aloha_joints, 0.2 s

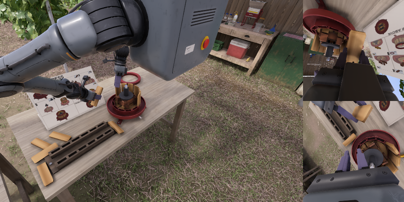R joints 69 27 -98 102 -60 -8 -79, 367 -4 1050, -13 34 -93, 84 -46 -29, 24. L joints 54 48 -105 94 -8 3 -131, 442 106 971, 25 -70 -66, 95 32 2, 39. Torso joints 656. Base. Camera -317 477 1610, 49 -60 -63, -73 -68 8
[0.943, 0.843, -1.824, 1.643, -0.147, 0.058, -2.290, 0.41, 1.213, 0.464, -1.705, 1.785, -1.044, -0.134, -1.387, 0.25, 0.656, 0.000, 0.000, 0.000]

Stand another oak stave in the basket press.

[0.898, 0.857, -1.802, 1.663, -0.064, 0.102, -2.283, 0.31, 1.160, 0.435, -1.604, 1.600, -1.024, 0.000, -1.207, 0.36, 0.656, 0.000, 0.000, 0.000]
